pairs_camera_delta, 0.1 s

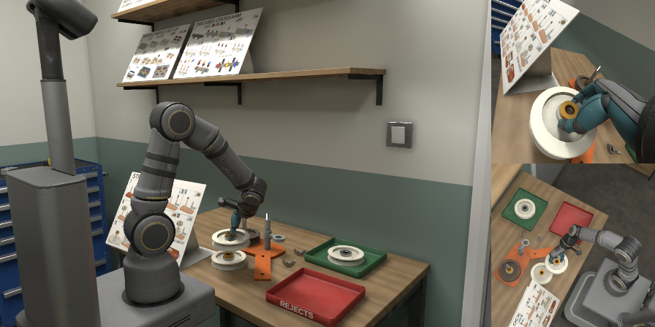R -46 224 1211, -32 92 21, 2 -21 98, 20, tips 13 15 104, 12 59 105, 5 38 53. Base. Camera 574, -2 -98 -18

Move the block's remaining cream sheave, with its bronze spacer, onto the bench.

position x=-7 y=+58 z=-32 rotation rx=-0.8 ry=-4.9 rz=-0.9 grip=-16 thumb thumb_x=+2 thumb_y=+19 thumb_z=-4 index index_x=+3 index_y=-20 index_z=-6 middle middle_x=+0 middle_y=+0 middle_z=+0 | base forward=+0 left=+0 turn_left=+0.0
